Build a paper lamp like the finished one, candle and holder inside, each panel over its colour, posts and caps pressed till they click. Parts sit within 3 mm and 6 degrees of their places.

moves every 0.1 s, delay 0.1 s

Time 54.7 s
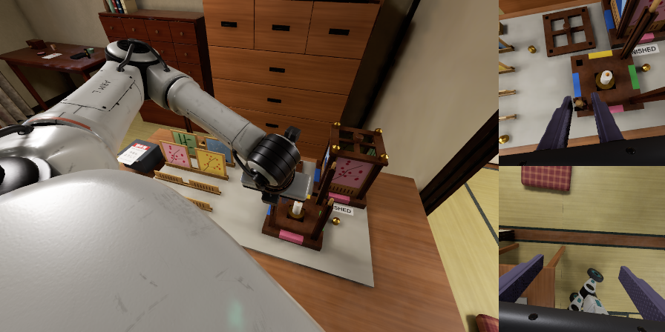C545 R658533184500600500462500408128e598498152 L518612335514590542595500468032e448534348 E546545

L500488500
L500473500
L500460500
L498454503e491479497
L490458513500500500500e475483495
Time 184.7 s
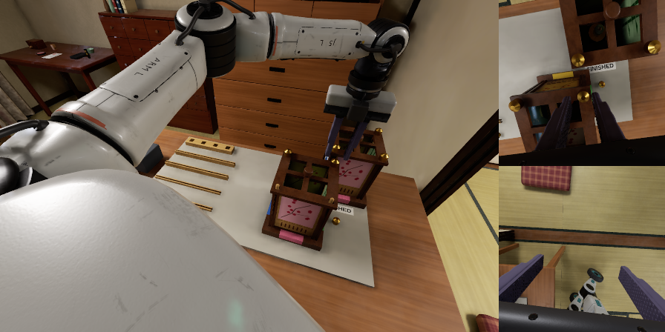C545 R658533184500600500462500408128e598498153 L557589354500600500595500467035e484521341 E546545

L457485494e456488510
L450502493e450496510
L448513493
L448517493
L448519493
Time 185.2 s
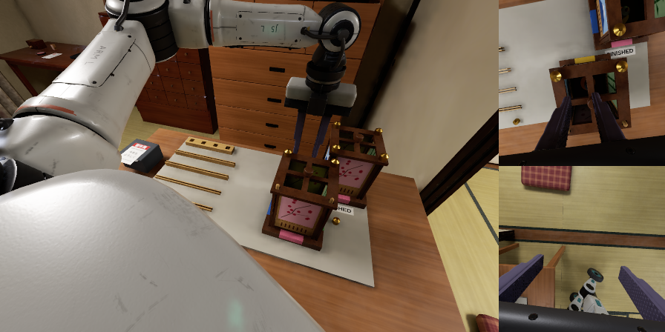C545 R658533184500600500462500408128e598498153 L532587350501600501595500467035e460517346 E546545

L449519493
L450519493
L450519493
L449519493
L449519493
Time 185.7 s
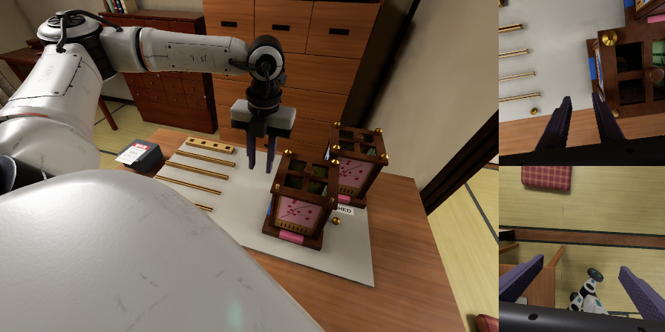C545 R658533184500600500462500408128e598498153 L504597346501600500595499467035e432525344 E546545

L449519493
L450519492
L450520493
L451521493
L454526493e464520462
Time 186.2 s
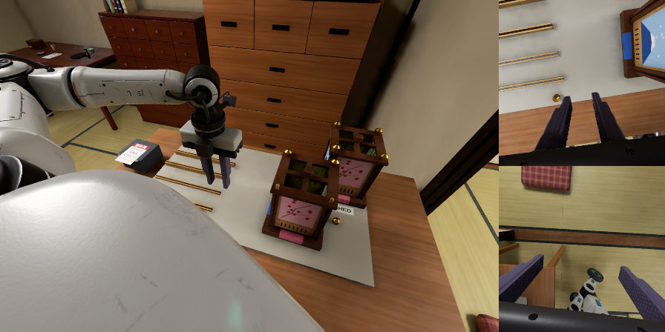C545 R658533184500600500462500408128e598498153 L477608343501600500595500467035e405536331 E546545

L457531494e469518462
L464538496e477512468
L470544496e485505477
L480548498e494496492
L489549499e505487510
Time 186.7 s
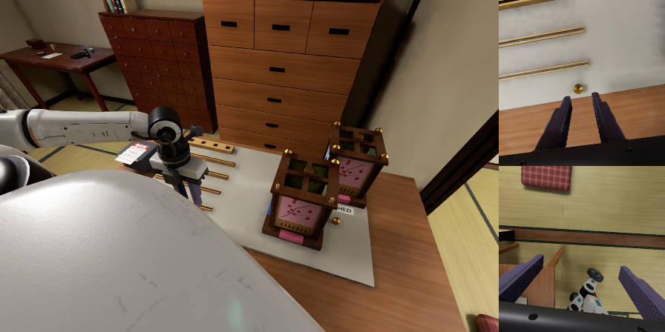C545 R658532184500600500462500408128e598498153 L457628340500600500595500467035e389544312 E546545

L495539499e511486518
L499526499e511491516
L501513500
hold
hold
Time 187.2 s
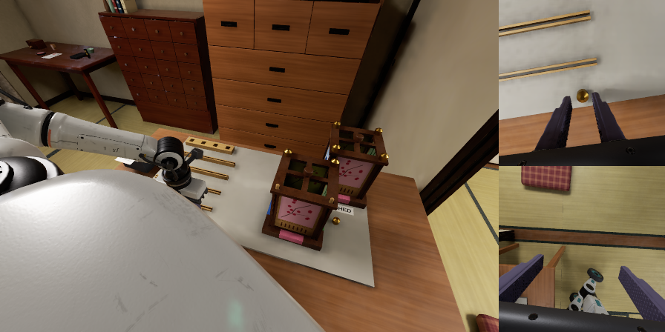C545 R658532184500600500462500408128e598498153 L455644339500600500595500467035e393539318 E546545

hold
hold
L500506501
L501511501
L501513500
L501511500500500500465
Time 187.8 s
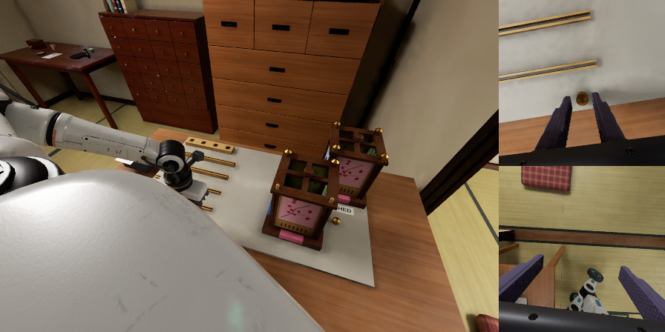C545 R658532184500600500462500408128e598498153 L455647340500600500594500467035e394539320 E546545

L501507500
L500503500e503497505
hold
hold
hold
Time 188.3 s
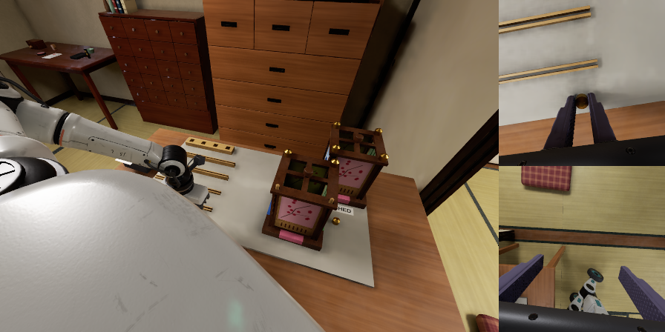C545 R658533184500600500462500408128e598498153 L455650340500600500595500467021e397538323 E546545

L500500500
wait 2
L501487500
L504474500
L516466498
L528463497
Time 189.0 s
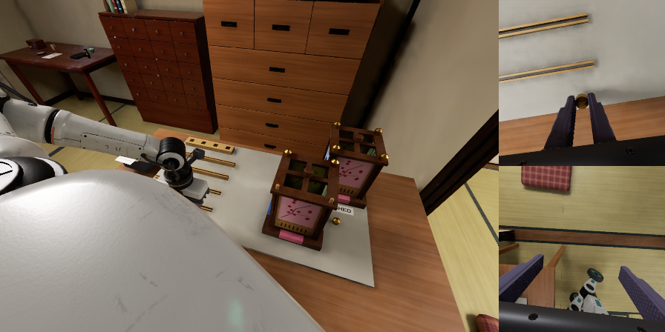C545 R658533184500600500462500408128e598498153 L457642340500600500595500467021e395538320 E546545

L536463497
L539465497
L539466496
L539466496
L539466497
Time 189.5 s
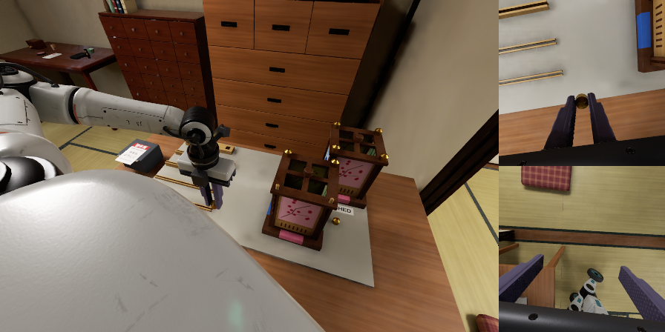C545 R658533184500600500462500408128e598498153 L477622338500600500594500467021e403538329 E546545

L540466497
L539466497
L539466497
L539465496e538483517
L540466497
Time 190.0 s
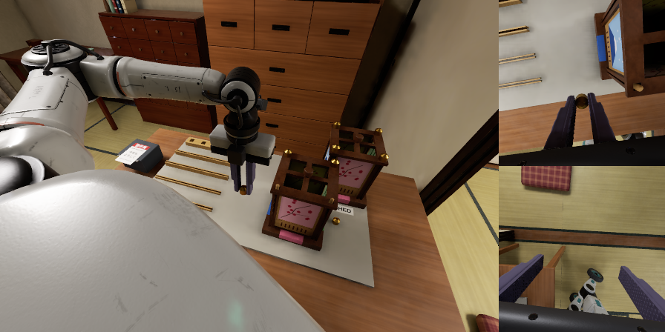C545 R658533184500600500462500408128e598498153 L498603336500600500595500467021e421534341 E546545

L540467497
L538473496
L527490498
L515506499
L506509500
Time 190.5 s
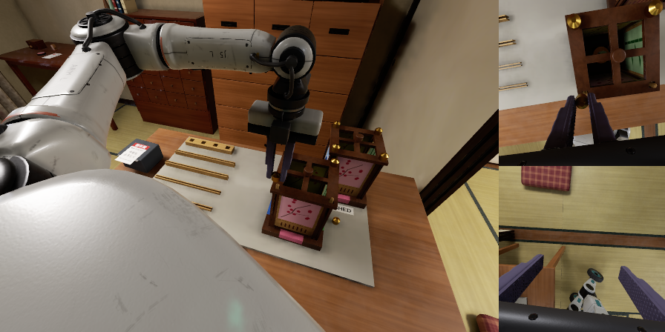C545 R658532184500600500462500408128e598498153 L517591334499600500594501467021e442525347 E546545

hold
hold
hold
L500502499
L500504499
L500505499
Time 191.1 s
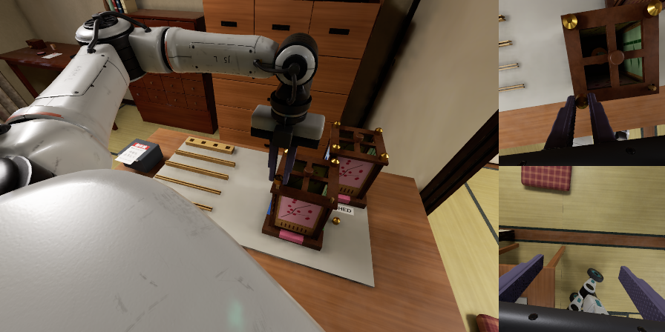C545 R658532184500600500462500408128e598498153 L518593334500600500595500467021e444526347 E546545

L500506499
L500508499
L500509499
L500507500
L500504500
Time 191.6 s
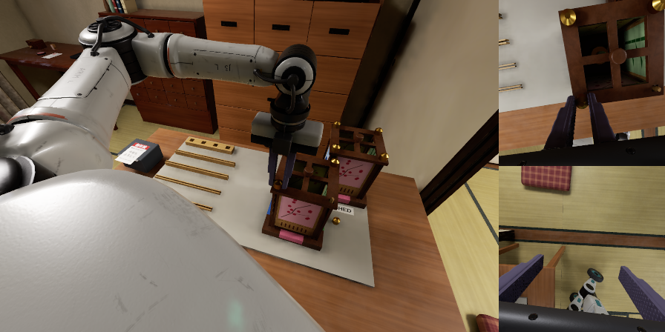C545 R658532184500600500462500408128e598498153 L518597334500600500594500467021e444527348 E546545

hold
hold
L500501500500500500514
L500499500
L500491500
L500484500500499500469
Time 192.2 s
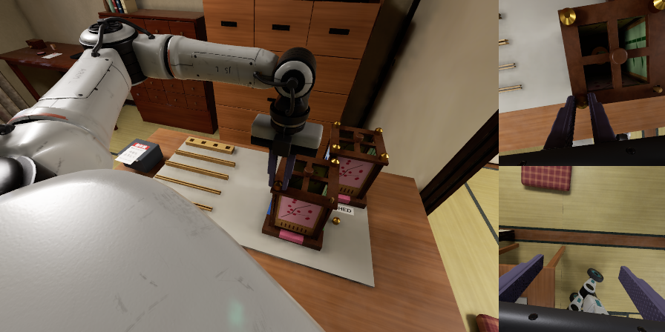C545 R658532184500600500462500408128e598498153 L518597334500600500594500467031e444528348 E546545

L500487500
L500495500500500500500
L500500500
hold
hold
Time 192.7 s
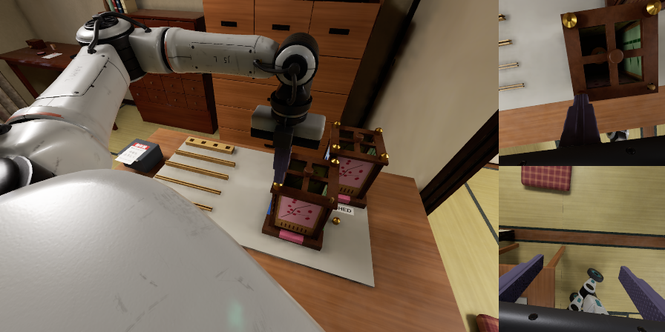C545 R658532184500600500462500408128e598498153 L518592334500600500595500468000e444526347 E546545

L500501500
L500506500
L500510500
L500512500
L500515500
L500516500
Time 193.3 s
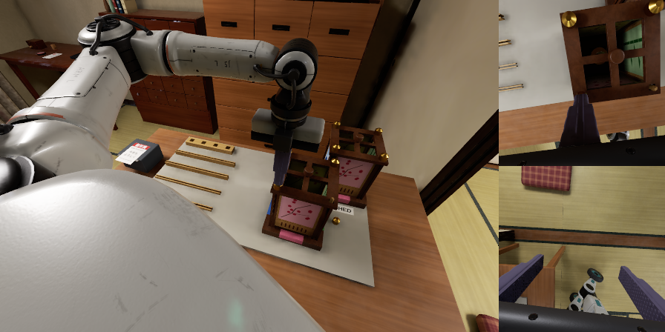C545 R658532184500600500462500408128e598498153 L518594334501600501595500468000e444527348 E546545

hold
L499516500
hold
L499515500
L500510500
L500504500
L500499500
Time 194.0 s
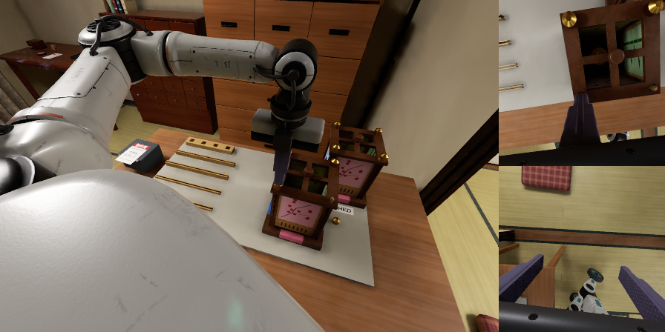C545 R658532184500600500462500408128e598498153 L518594334500600501595500468000e444527348 E546545

L500495500500500500536
L500494500
hold
L500500500
hold
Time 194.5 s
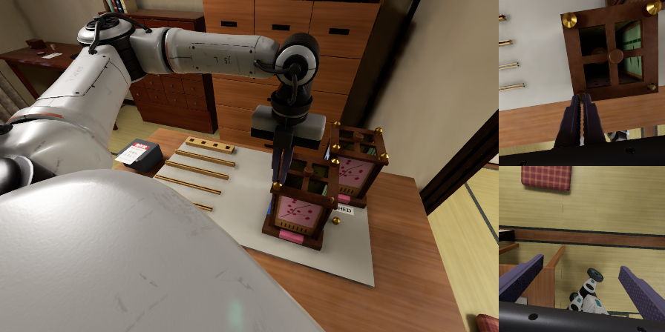C545 R658532184500600500462500408128e598498153 L518592334500600501595500468017e444526348 E546545

hold
L500502500
L500510500
L500517500500500500464
L500513500
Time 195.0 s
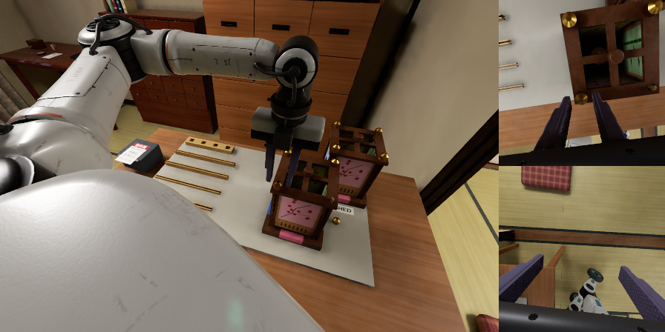C545 R658532184500600500462500408128e598498153 L518594334500600501595500468036e444527348 E546545

L500505500e499498500
hold
hold
hold
hold
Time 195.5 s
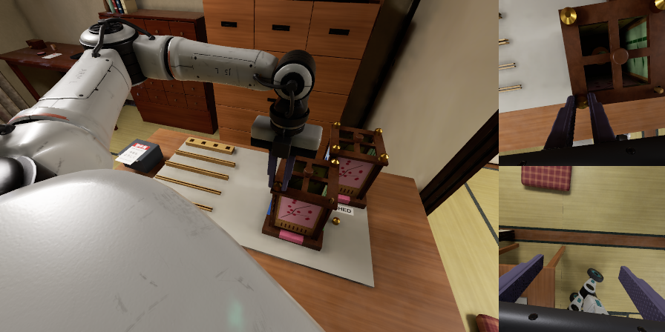C545 R658533184500600500462500408128e598498153 L518598334500600501595500468021e444528348 E546545

hold
L500498500
L500497500
hold
hold
L501497500500500500514
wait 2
L499498499
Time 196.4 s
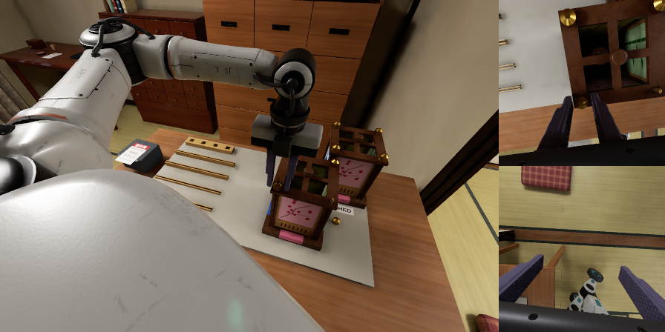C545 R658532184500600500462500408128e598498153 L518597334500600501595500468035e444528348 E546545

hold
hold
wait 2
L501488500
L504476501500502500500
L521476503500508500500
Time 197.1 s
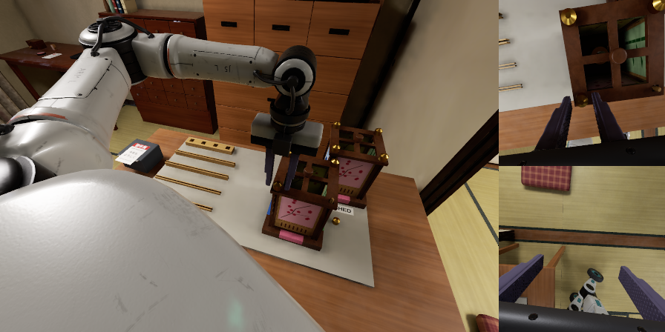C545 R658533184500600500462500408128e598498153 L518595333500600500595500468035e444527347 E546545

L538482504500515500500
L549487505500520500500
L551491505500523500500
L551493505500524500500
L551495506500524500500
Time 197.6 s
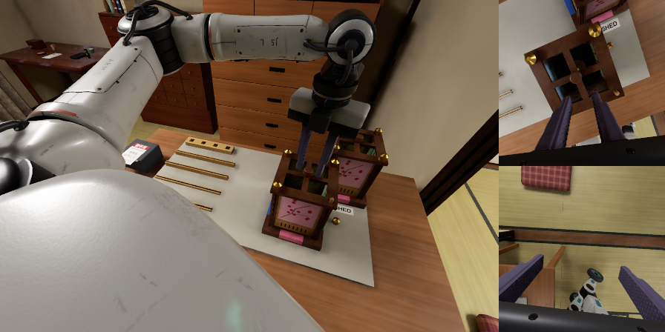C545 R658533184500600500462500408128e598498153 L538585336500600500581500442035e464523347 E546545

L551501506501523499500
L549509506501523499500
L543522506501524499500
L536534505501524499500
L523544504501524499500
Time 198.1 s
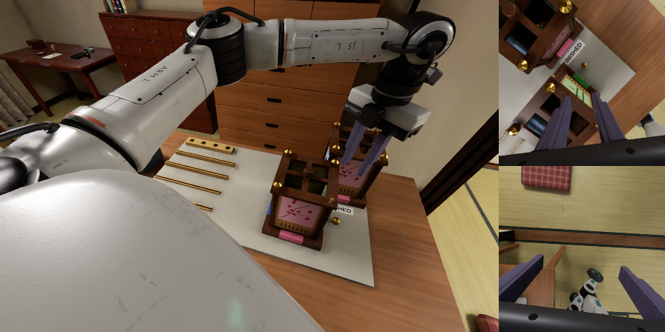C545 R658533184500600500462500408128e598498153 L564588338499600500547500412035e490525340 E546545

L511549503500523499500
L504552502500523499500
L501553501501524499500
L500553501501524499500
L500552501500523499500
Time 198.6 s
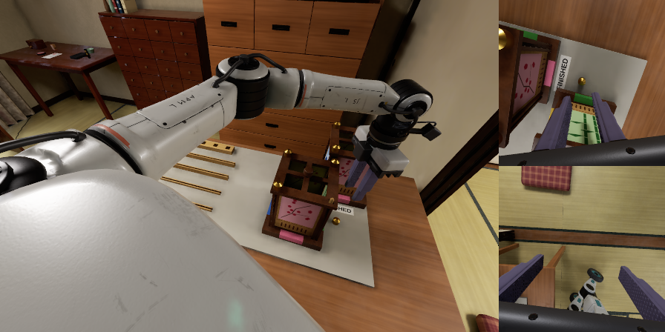C545 R658533184500600500462500408128e598498153 L571615339499600500504500400035e497539336 E546545

L500551501500521500500
L500548500500519500500
L500537500500512499500
L500525500501505499500
L500512500
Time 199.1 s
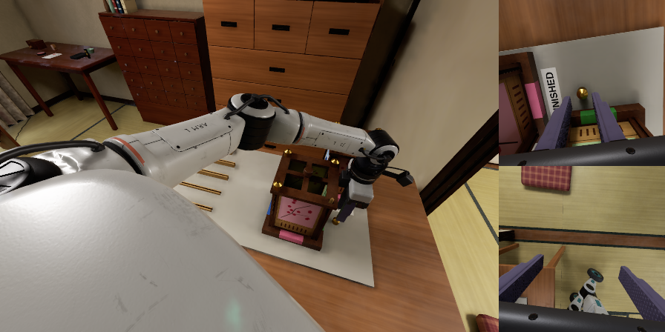C545 R658533184500600500462500408128e598498153 L571641339500600500469500405035e499552333 E546545

L500503500500500500500
hold
hold
L500506500
L500511499
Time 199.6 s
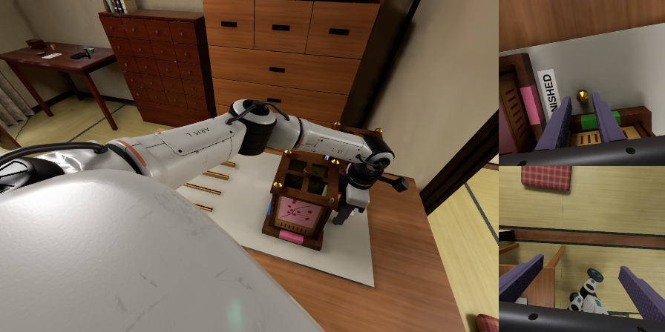C545 R658533184500600500462500408128e598498153 L571644340500600500467500405035e500554332 E546545

L500513499
L500511499500500500465
L500507499
L500503500
hold
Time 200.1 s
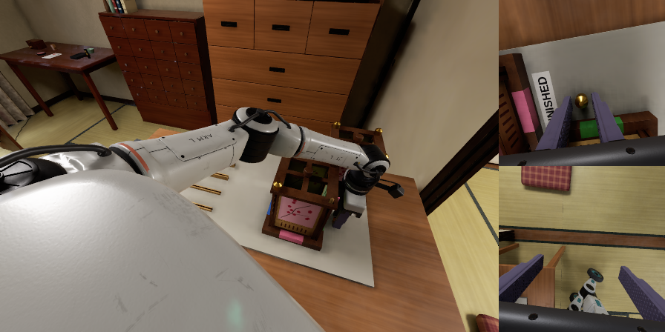C545 R658533184500600500462500408128e598498153 L571650339500600500467500405023e501557330 E546545

hold
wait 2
L500489500
L500476500
L500462500e494476511
L499454500
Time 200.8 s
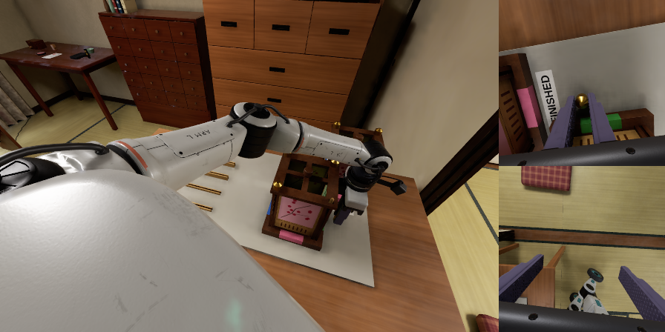C545 R658533184500600500462500408128e598498153 L571645339500600501467501405021e499554332 E546545

L500451500
L500451499
L498451498
L495451497
L490453493
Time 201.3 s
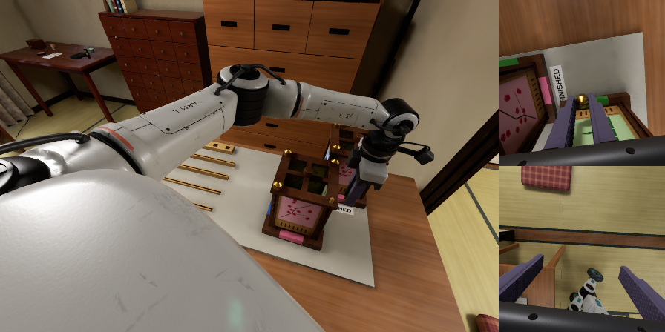C545 R658532184500600500462500408128e598498153 L570618339500600501467501405021e496539337 E546545

L484456488
L477463482
L470471478
L466478476
L466483475
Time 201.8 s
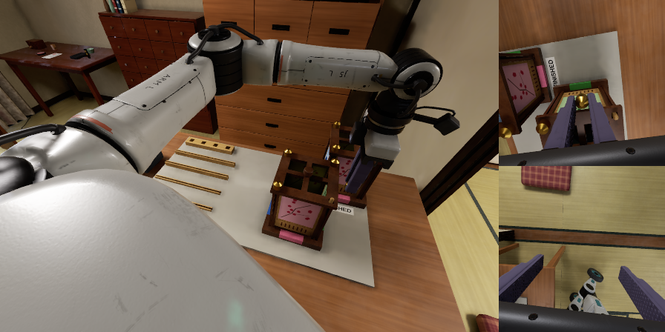C545 R658532184500600500462500408128e598498153 L560596331501600501467501405021e485528342 E546545

L474494481
L485503488e490498503
L494505494e496498501
hold
L500500500
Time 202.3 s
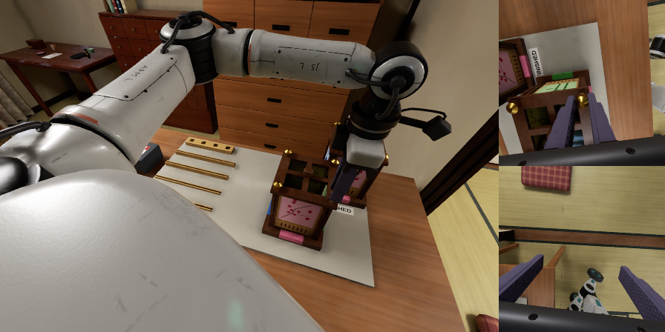C545 R658532184500600500462500408128e598498153 L548593323500600501467501405021e477525345 E546545

hold
hold
L500503501
L499507501
L499510501
L500511500
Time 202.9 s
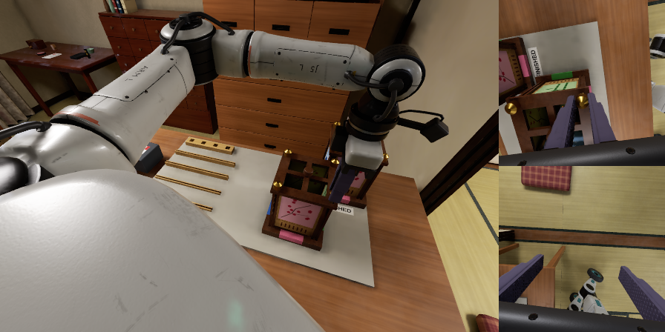C545 R658532184500600500462500408128e598498153 L548594323500600500467500405021e476526345 E546545

L500508500
L500505500
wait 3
L500501500500500500514
L500499500
L500492500
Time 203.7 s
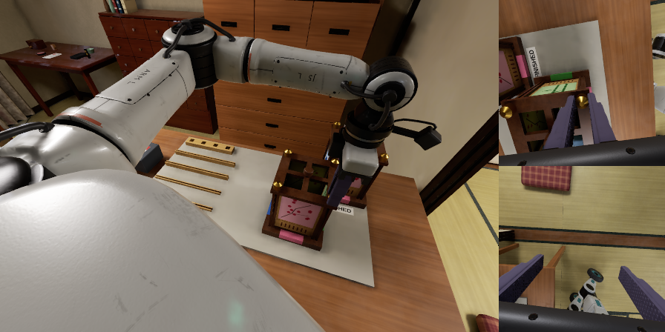C545 R658532184500600500462500408128e598498153 L548597323500600500467500405021e477527345 E546545

L500484500499500500490
L500488500500500500490
L500496500500500500465
hold
hold
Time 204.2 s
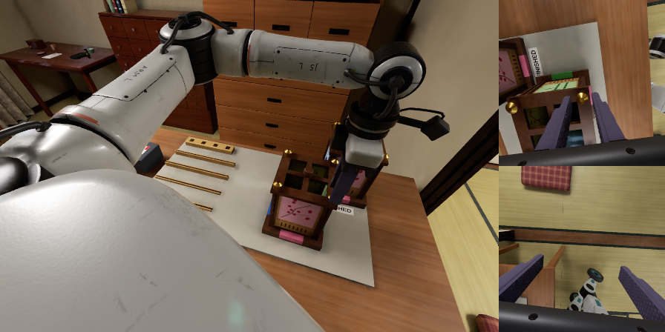C545 R658532184500600500462500408128e598498153 L548593323500600500467500405025e476526345 E546545

hold
hold
L500505500
L500511500
L500513500
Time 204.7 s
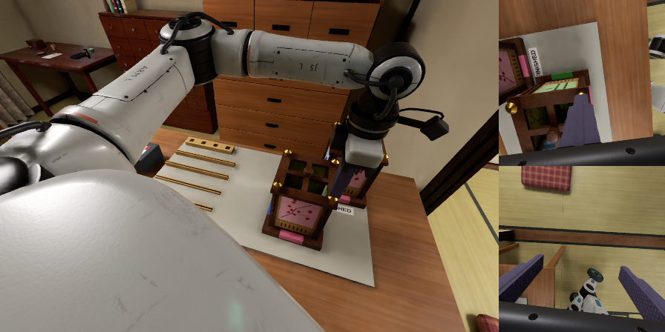C545 R658532184500600500462500408128e598498153 L548594323500600500467500405000e476526345 E546545

L499515500
L499516500
hold
hold
L500510500
L499504500
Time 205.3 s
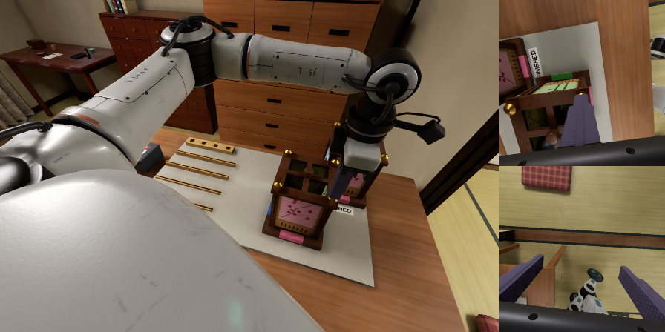C545 R658533184500600500462500408128e599498153 L549594323501600500467501405000e477527346 E546545

L500499500
L500495500500500500536
L500494500
hold
hold
